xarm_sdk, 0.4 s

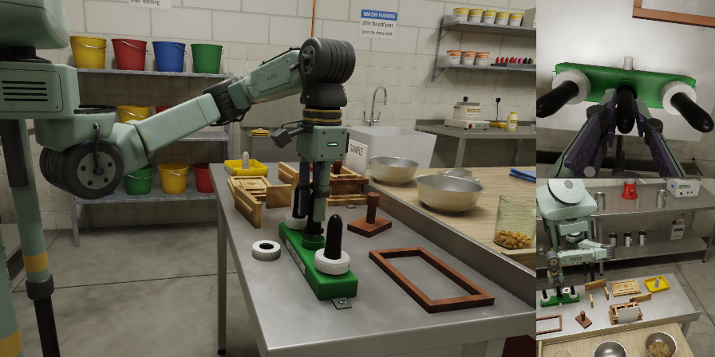R 597 -219 986, 0 0 -100, -8 -100 0, 21. Base. Camera 278 -715 1193, 40 88 -26, 91 -40 4
arm.set_servo_cartesian([596.7, -219.1, 986.2, 179.9, 0.0, -4.7])
arm.set_gripper_position(152)
base.move(0.0, 0.0, 0.0)

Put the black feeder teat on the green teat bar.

arm.set_servo_cartesian([596.1, -218.9, 975.8, 180.0, -0.1, -4.6])
arm.set_gripper_position(143)
